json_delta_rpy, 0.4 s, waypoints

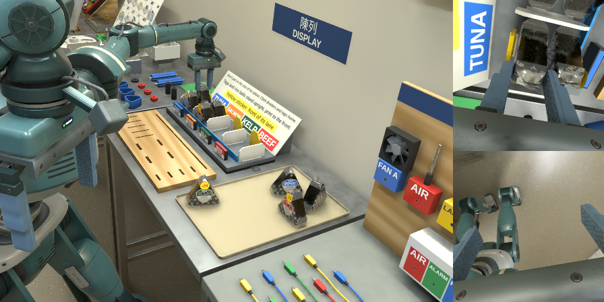R 324 -330 413, 0 0 -100, 0 -100 0, 110. L 146 769 115, 0 0 -100, -71 -70 0, 35. Base. Camera 591 -670 725, -20 84 -50, 96 27 7

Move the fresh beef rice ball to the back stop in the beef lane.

{"right": {"position": {"x": -0.1, "y": -0.4, "z": -0.2}}, "left": {"position": {"x": 6.0, "y": -5.7, "z": 78.5}, "rotation": {"roll": 0.0, "pitch": -0.2, "yaw": 4.0}, "grip": 0.29}, "base": {"forward": 0.1, "left": -0.1, "turn_left": 0.0}}
